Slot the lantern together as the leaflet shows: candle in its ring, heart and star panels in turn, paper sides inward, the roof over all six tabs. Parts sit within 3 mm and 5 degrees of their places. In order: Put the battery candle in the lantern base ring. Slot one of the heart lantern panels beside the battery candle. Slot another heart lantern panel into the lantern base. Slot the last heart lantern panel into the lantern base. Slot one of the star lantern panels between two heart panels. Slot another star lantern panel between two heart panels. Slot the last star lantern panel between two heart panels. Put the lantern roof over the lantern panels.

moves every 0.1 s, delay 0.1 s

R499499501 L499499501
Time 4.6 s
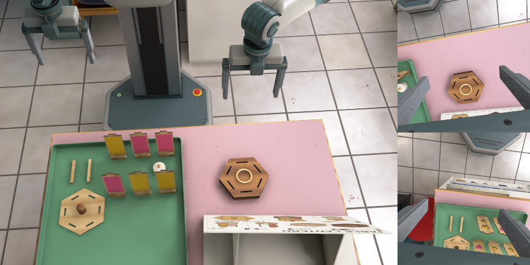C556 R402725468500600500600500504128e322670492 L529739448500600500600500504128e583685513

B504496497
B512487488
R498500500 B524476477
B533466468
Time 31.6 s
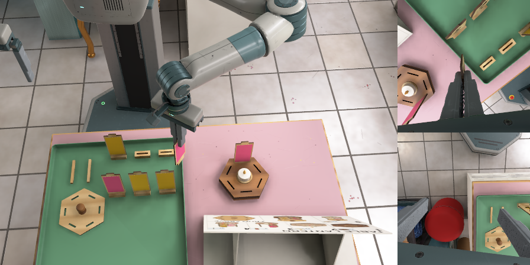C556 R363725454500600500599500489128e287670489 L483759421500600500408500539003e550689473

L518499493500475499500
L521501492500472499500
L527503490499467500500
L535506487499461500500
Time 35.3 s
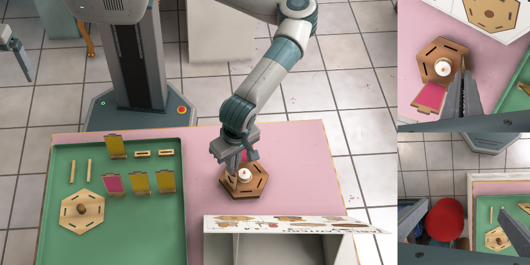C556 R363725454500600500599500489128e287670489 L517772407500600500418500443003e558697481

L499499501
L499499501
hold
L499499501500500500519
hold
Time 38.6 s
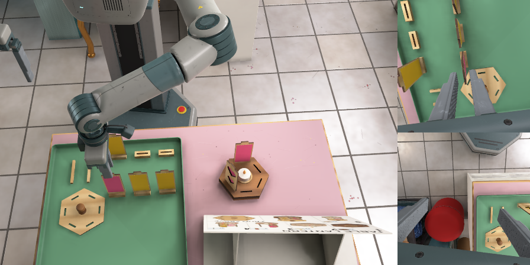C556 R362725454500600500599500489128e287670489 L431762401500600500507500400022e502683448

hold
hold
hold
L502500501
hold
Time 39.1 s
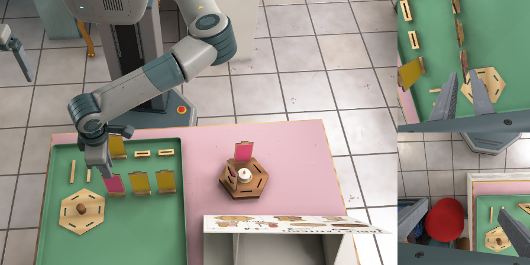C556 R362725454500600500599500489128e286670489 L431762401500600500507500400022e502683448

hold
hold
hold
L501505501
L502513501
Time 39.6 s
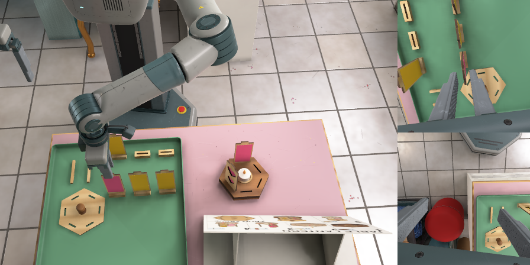C556 R362725454500600500599500489128e287670489 L432763401500600500507500400022e503683448

L502522502
L501526501
L500523502
L500517501
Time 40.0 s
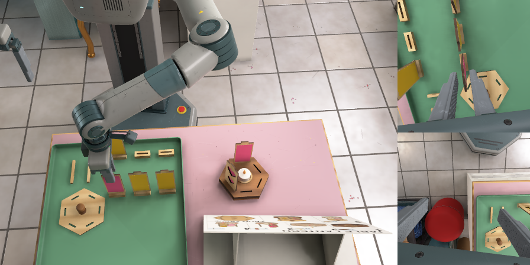C556 R362725454500600500599500489128e287670489 L432771401500600500507500400022e503687447

L500509501
hold
hold
hold
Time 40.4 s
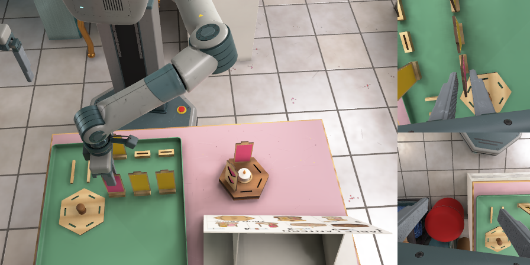C556 R362725454500600500599500489128e287670489 L432773401500600500507500400022e503689447

L501499501500500500478
hold
hold
hold
L500498501
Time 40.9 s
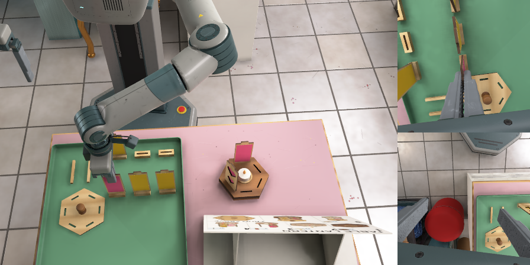C556 R362725454500600500599500489128e287670489 L432773401500600500507500400003e503689447

L500491501
L500483501
L502476498500502500500
L506474493500504500500
L515473482500508499500
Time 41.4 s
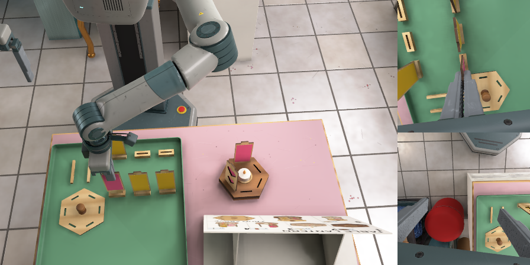C556 R362725454500600500599500489128e287670489 L432768401500600500506500400003e503686447

L526471474500512499500
L542470471500519500500
L557469472499525500500
L571472480499532500500
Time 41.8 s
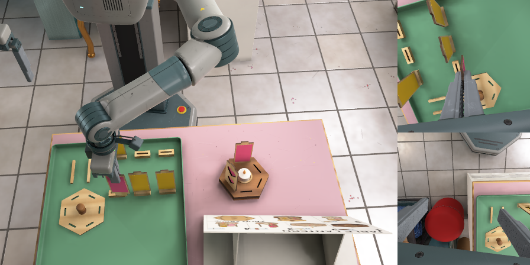C556 R362725454500600500599500489128e287670489 L442759392500600501489501401003e507684449

L578477488499538500500
L579483495500543500500e545499520
L577488499500546500500e543502520
L574492501500547499500
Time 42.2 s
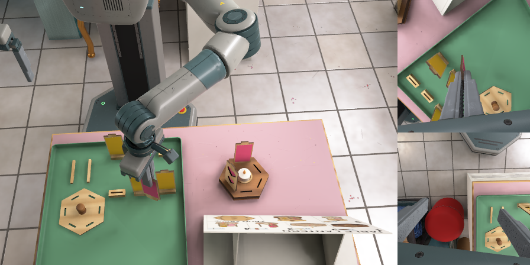C556 R363725454500600500599500489128e286670489 L468751388500600500447500415003e523683456

L571494502500548499500
L570496502500548499500
L571498502500548499500
L573501502500547500500
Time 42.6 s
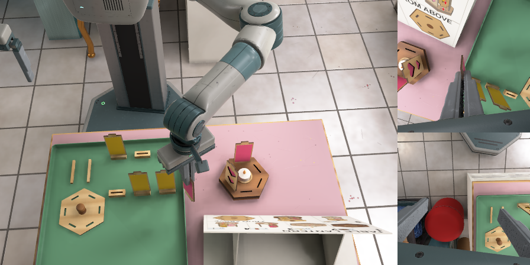C556 R363725454500600500599500489128e286670489 L493750388500600500410500457003e536686463

L576505503500546500500
L576513510500543500500
L573521519500539499500
L563527531499533499500e540515536
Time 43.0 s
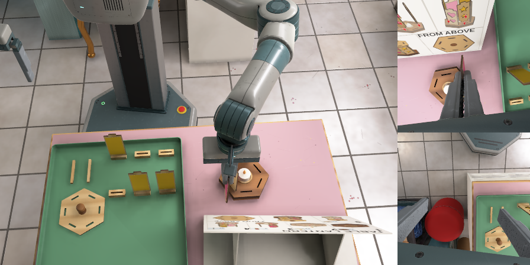C556 R363725454500600500599500489128e286670489 L518752389500600500400500509003e548691471

L550530539499527500500
L536529541500520500500
L524525538501514500500
L514519529501508500500
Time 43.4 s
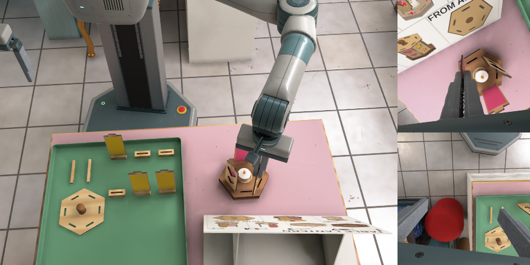C556 R363725454500600500599500489128e286670489 L536763401500600499408500539003e561696485

L508513521
L504507512500501500500
L501502506
hold
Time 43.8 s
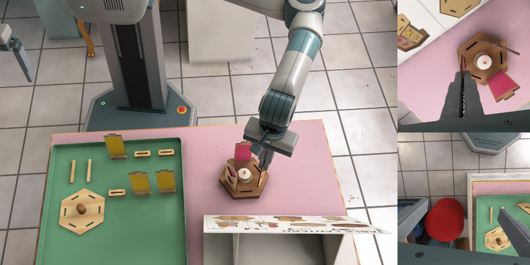C556 R363725454500600500599500489128e286670489 L539768408500600500410500543003e565699490

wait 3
L498498501
hold
hold
L498498501
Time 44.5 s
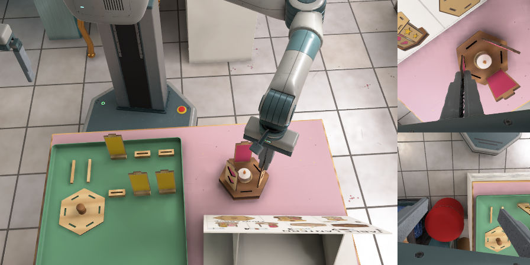C556 R363725454500600500599500489128e287670489 L539768408500600500410500543003e565698490

L497499500500501500500
L497501500
hold
L499502501
L499501501
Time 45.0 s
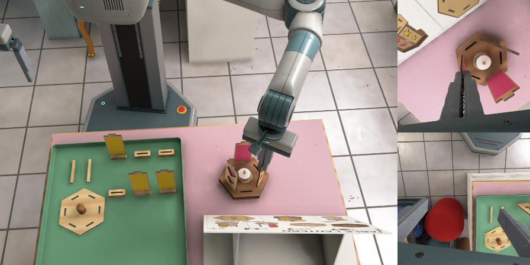C556 R363725454500600500599500489128e287670489 L538768408500600500410500544003e564699489

L499502502
L499502502
L499504501
L499505501
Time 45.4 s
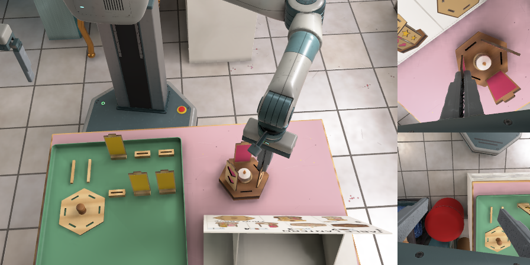C556 R363725454500600500599500489128e287670489 L538769408500600500410500544003e564699489

L499507501
L499509501
L500511501
L500500500500500500500
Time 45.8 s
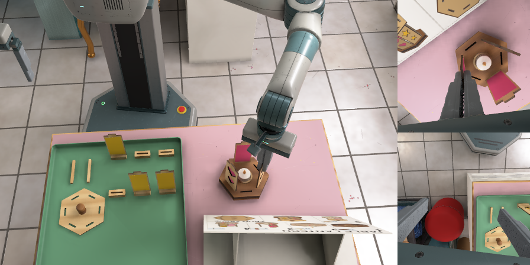C556 R363725455500600500599500489128e287670489 L538769408501600500410501544003e564699489

hold
hold
hold
hold
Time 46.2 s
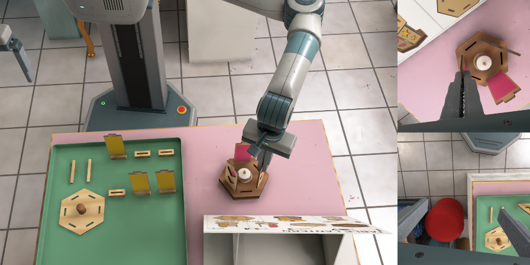C556 R363725454500600500599500489128e287671489 L538769408501600501410500544003e564699489

hold
L499500501
L500500501500500501500
hold
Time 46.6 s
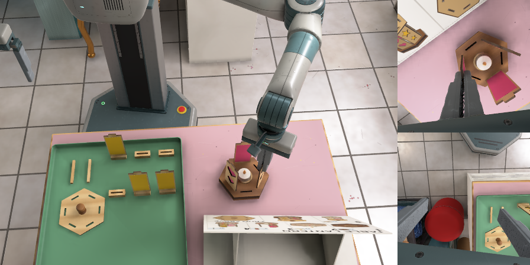C556 R363725454500600500599500489128e287670489 L538769408501600500410501544003e564699489

L501500502
L500501502
hold
L499501501
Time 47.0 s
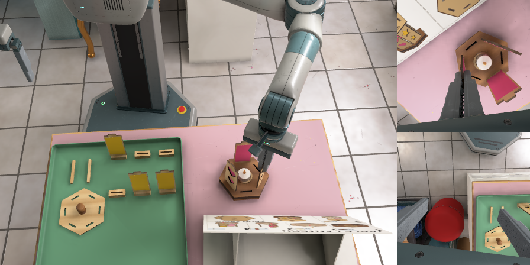C556 R363725454500600500599500489128e287670489 L538770408500600500410500544003e565699489

L498501501
L498503501
L499505501
L499506501
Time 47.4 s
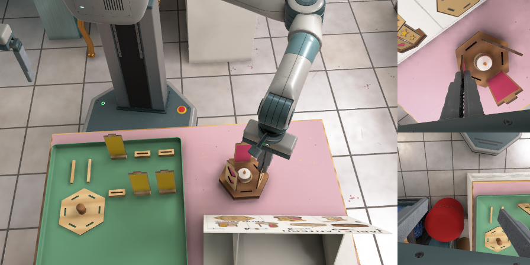C556 R363725454500600500599500489128e287670489 L538771408500600500410500544003e565700489

L499505501
hold
hold
L499500502500499500519
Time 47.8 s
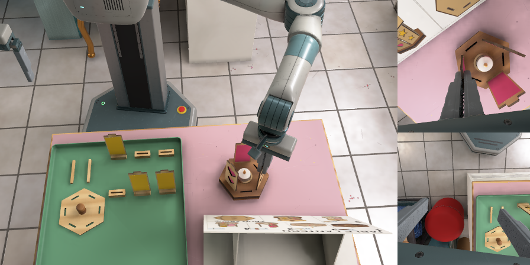C556 R363725454500600500599500489128e287670489 L538772408500600500410500544003e564700489

hold
hold
hold
hold
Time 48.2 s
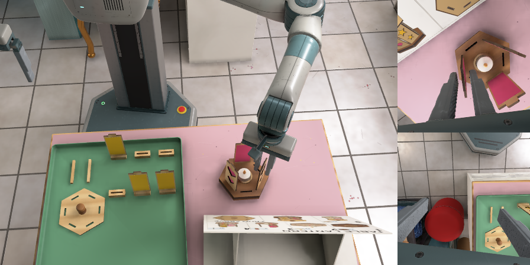C556 R363725454500600500599500489128e287670489 L538773408500600500410500543022e565701489

L499492501
L499484501
L499476501
L498471501
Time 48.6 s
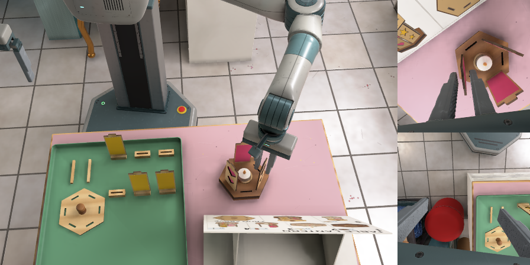C556 R363725454500600500599500489128e287670489 L538769408500600500410500543022e565699489

L489472500500494500500
L477475500500487500500
L462478499500477500500
L453479498500468500500e484486481
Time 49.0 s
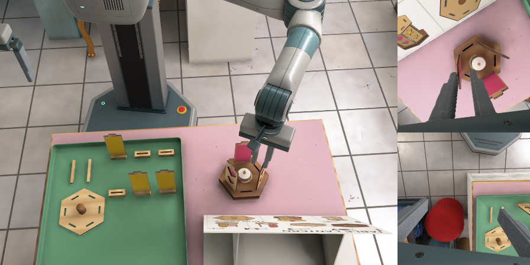C556 R363725454500600500599500489128e287670489 L530760407500600500404500527022e563696487

L450480498500461500500
L451483498500456500500
L455486499500454500500
L458489499500453500500
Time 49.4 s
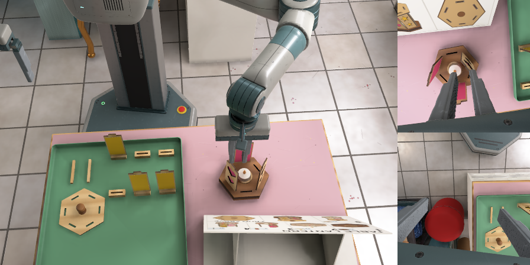C556 R363725454500600500599500489128e287670489 L516755406500600500401500483022e557692481

L462492499500454500500
L463495499500455500500e481489482
L463499499500455500500
L462501499500454500500
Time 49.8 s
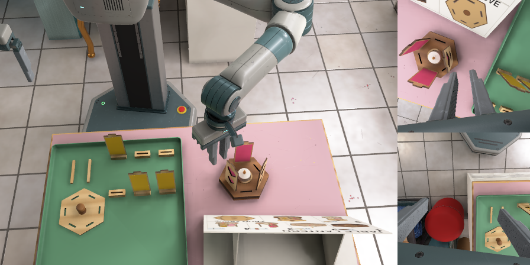C556 R363725454500600500599500489128e287670489 L501753405500600500429500430022e552688476

L459505499500454500500
L456508499500454500500
L452511499500456500500
L449514499500458500500
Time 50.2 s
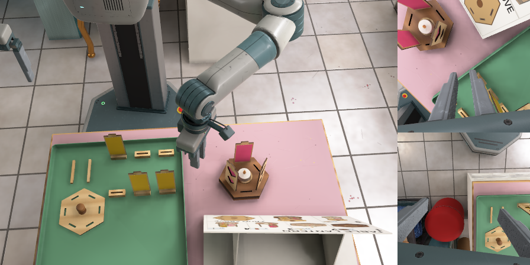C556 R363725454500600500599500489128e287670489 L488756405501600500469500405022e544687469

L450515499499465501500
L454514499499473501500e471501478
L464512499499483501500e476500483
L475509500
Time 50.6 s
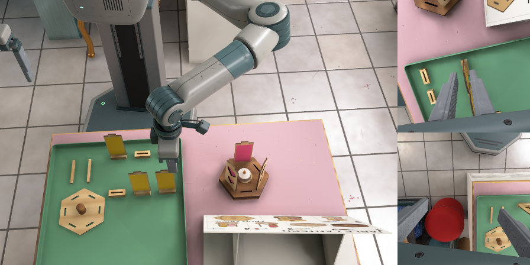C556 R363725454500600500599500489128e287670489 L473761404500600500504500400022e535687462

L486506501
L494502501
L498500501500500500500
hold
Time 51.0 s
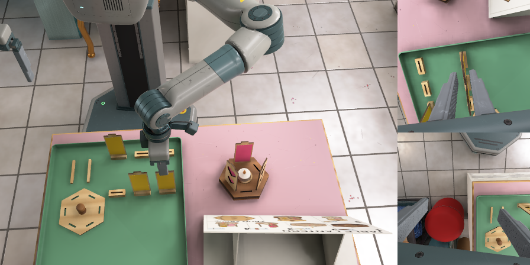C556 R363725454500600500599500489128e287670489 L469763404500600500507500400022e533687460

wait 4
L501499501
hold
L501499501
hold
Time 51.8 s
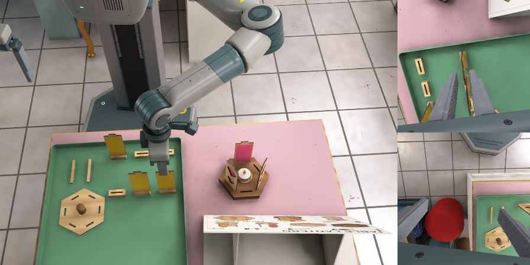C556 R363725454500600500599500489128e287670489 L469763404500600500507500400022e533687460

hold
L501505501
L501513502
L501521502
L500525502
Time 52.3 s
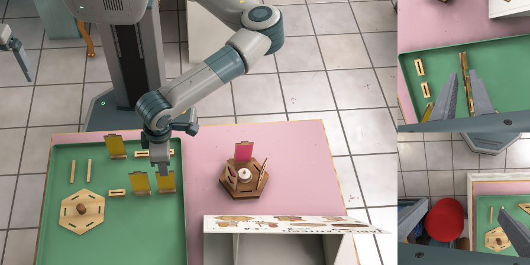C556 R363725454500600500599500489128e287670489 L469765404500600500507500400022e533689460

L500523501
L500518501
L500509501
hold
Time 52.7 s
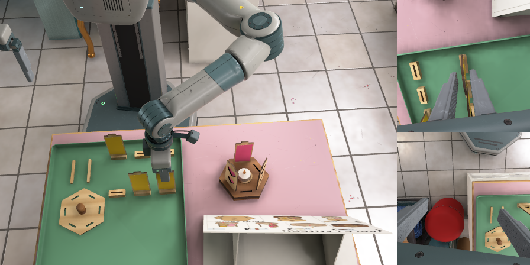C556 R363725454500600500599500489128e287670489 L470773404500600500507500400022e533693459

hold
hold
L500499501500500500478
hold
hold
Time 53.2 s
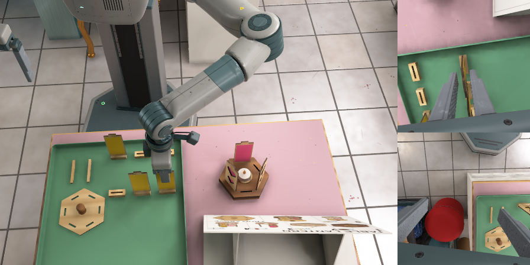C556 R363725454500600500599500489128e287670489 L470774404500600500507500400007e533693459

hold
L499495501
L499488501
L500480503
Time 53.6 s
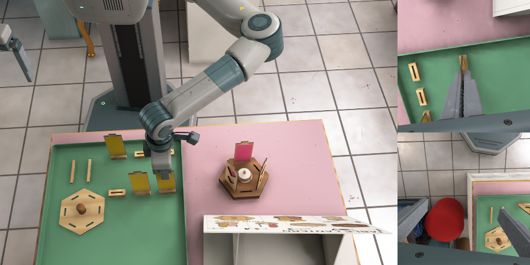C556 R363725454500600500599500489128e287670489 L470773404500600500507500400003e533692459

L503475505500501500500
L509473512500503500500
L517471519500506500500
L529472530500510500500
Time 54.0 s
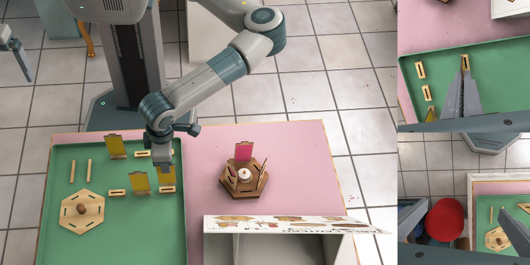C556 R363725454500600500599500489128e287670489 L472764407500600500504500400003e537689462

L542472538501515500500
L553478545501521500500e548497543
L560486546501526500500e550502549
L564496546501530500500
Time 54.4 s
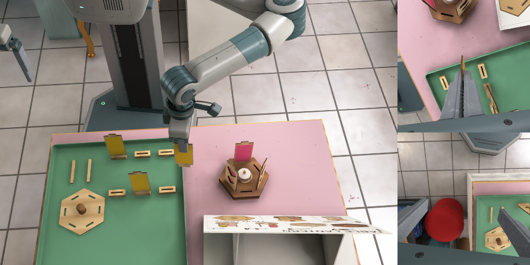C556 R363725454500600500599500489128e286670489 L488756420500600499482499402003e553687477

L567502543501533500500
L570505539501535499500
L573504534501535499500
L572502523500532499500
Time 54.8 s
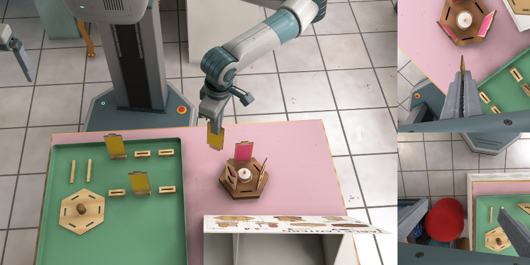C556 R363725454500600500599500489128e286670489 L512757433500600500445499417003e569694497

L569500508500527499500
L560503490500522499500
L549510473501518499500e500503499
L535517464500514499500e493497485
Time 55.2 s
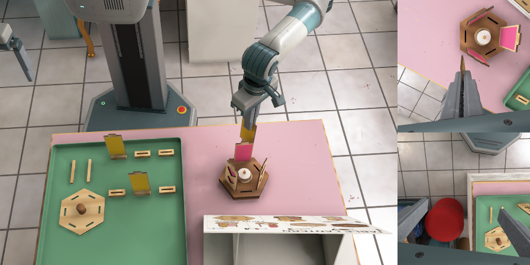C556 R363725454500600500599500489128e286670489 L535760431499600501422500438003e574699507

L521522463499510499500e490497479
L509522471499507499500
L501518481
L497513489
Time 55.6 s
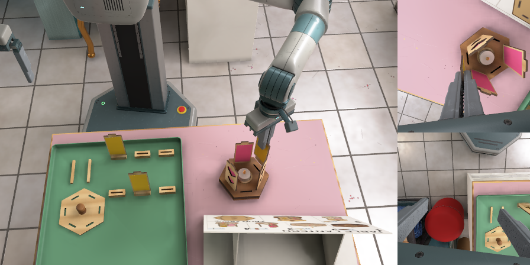C556 R363725454500600500599500489128e287671489 L539767422500600501417500444003e571698501

hold
hold
hold
hold
hold
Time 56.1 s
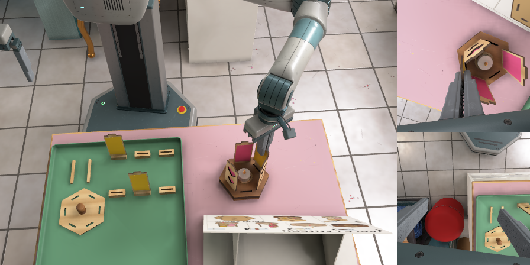C556 R363725454500600500599500489128e287671489 L539768420500600500417500444003e571699500

hold
L498498501
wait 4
L497498501
L496498500499500499500
